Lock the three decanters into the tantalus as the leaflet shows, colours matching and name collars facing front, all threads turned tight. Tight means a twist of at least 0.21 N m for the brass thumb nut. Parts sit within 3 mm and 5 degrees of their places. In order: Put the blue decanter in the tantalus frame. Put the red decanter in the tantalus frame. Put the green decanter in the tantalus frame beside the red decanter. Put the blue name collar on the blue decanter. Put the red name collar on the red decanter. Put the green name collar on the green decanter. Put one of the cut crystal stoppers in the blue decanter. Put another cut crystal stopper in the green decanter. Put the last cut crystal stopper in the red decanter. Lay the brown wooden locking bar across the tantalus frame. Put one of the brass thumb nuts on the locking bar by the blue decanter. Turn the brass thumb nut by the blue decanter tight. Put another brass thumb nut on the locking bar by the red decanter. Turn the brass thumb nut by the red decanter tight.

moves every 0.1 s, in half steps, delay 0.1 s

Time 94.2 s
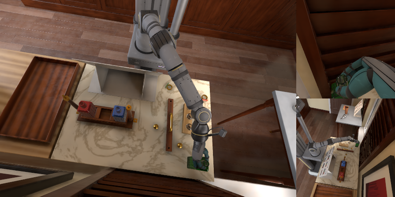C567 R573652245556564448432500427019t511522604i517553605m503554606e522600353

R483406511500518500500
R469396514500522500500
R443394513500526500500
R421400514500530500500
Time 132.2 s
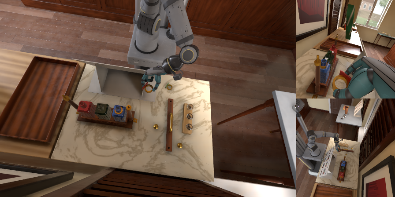C567 R505635321478587456412501547022t513514604i512562605m506537553e507562394

R328500465500578500500
R328502465500576500500
R328502465500572502500
R328504465500570502500
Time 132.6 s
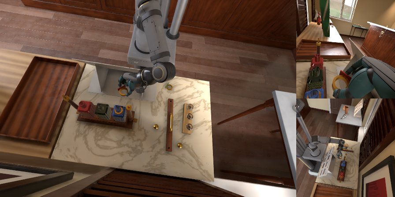C567 R478635316463588469438501579022t513514604i512562605m506537553e497568382

R328506465500566502500
R330510465500562502500
R334518465500558502500
R356540470500552502500
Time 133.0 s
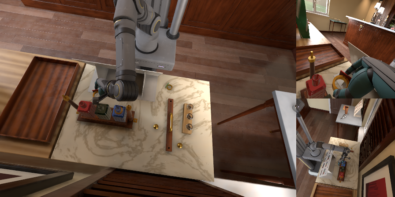C567 R451636311454588485469501595022t513514604i512562605m506537553e487581370

R387560478500544502500
R429570486498530502500
R464564492498518502500
R486544495
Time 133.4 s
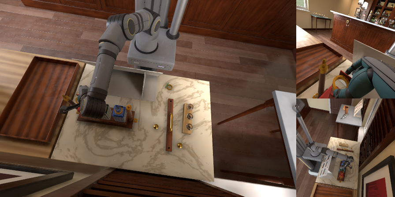C567 R436647308452587495490500599022t513514604i512562605m506537553e482596360

R496524498
hold
hold
hold
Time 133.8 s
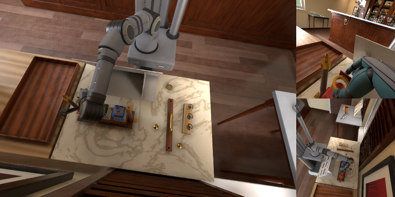C567 R436649308451587495490501600022t513514604i512562605m506537553e482598360

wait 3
R500500500
hold
hold
R500502500500502498500
R500504500502504498500
R500506500502506496500
R500506500
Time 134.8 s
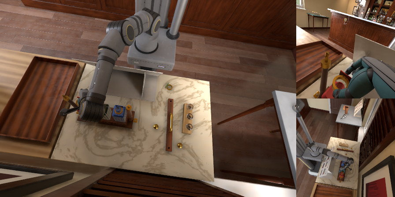C567 R436650308452588496492500600022t513514604i512562605m506537553e482600359

R500508500502504498500
R500510500
R500512500t500515497
R500514500
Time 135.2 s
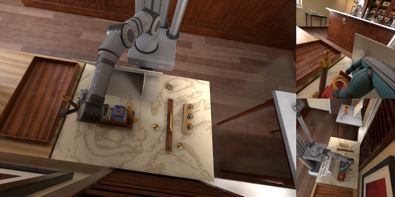C567 R436651308453588497494500600022t512515604i512562605m506537553e482601358

R500514500
R500514500
R500514500
R500514500
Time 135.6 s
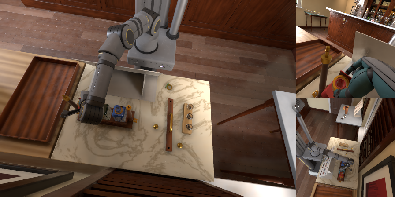C567 R436654308453588497494500600022t512515604i512562605m506537553e481602358

R500514502
R500514502
R500514500
R500514500
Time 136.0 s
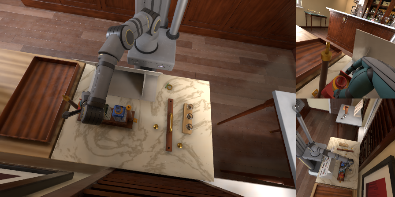C567 R436656308453588497494500600022t512515604i512562605m506537553e481603358

R500514500
R500514500
R498516500
R498516500
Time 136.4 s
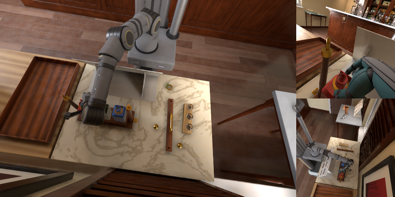C567 R436659308453588497494500600022t512515604i512562605m506537553e481604357

R500512500
hold
hold
hold
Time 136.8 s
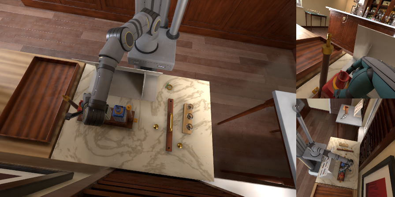C567 R436660308453588497494500600023t512514604i512563605m506537553e481604357

hold
Rt501508499i501492499
Rt499500500i500499500
Rt500499500i500501500
Rt500498500i500501500
Rt500498500i500502500
R498500500t500497500i500503500
Rt500495500i500507500m500499504
Rt500496500m500499506
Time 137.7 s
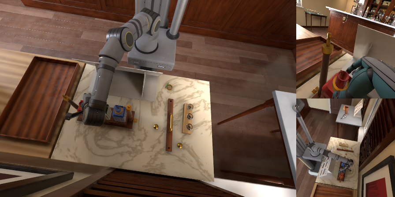C567 R436660308453588497494500600029t512510604i512567605m506537553e481605357

Rt501498500m500499507
Rm500500505
Rm500500504
hold
